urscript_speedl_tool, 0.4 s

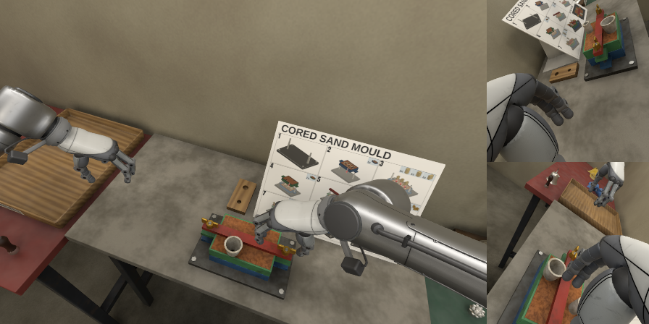R 117 526 252, 0 100 1, -91 0 42, 69, tips 12 8 134, 25 93 136, 7 93 135, -11 44 71. L -302 541 422, 0 100 0, -98 0 -20, 70, tips 12 -8 134, 25 -94 135, 7 -94 135, -11 -43 71. Base. Camera 707, 5 73 68, 100 -7 0

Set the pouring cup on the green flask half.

speedl(in_tool([-0.041, -0.225, 0.000, 0.00, 0.00, 0.00]), a=5) # right
rq_move(85) # right
set_thumb([0.000, 0.000, 0.000]) # right
set_index([0.000, 0.000, 0.000]) # right
set_middle([0.000, 0.000, 0.000]) # right
set_ring([0.000, 0.000, 0.000]) # right
speedl(in_tool([0.000, -0.001, 0.000, 0.00, 0.00, 0.00]), a=5) # left
rq_move(84) # left
set_thumb([0.000, 0.000, 0.000]) # left
set_index([0.000, 0.000, 0.000]) # left
set_middle([0.000, 0.000, 0.000]) # left
set_ring([0.000, 0.000, 0.000]) # left
set_base([0.000, 0.000, 0.000])
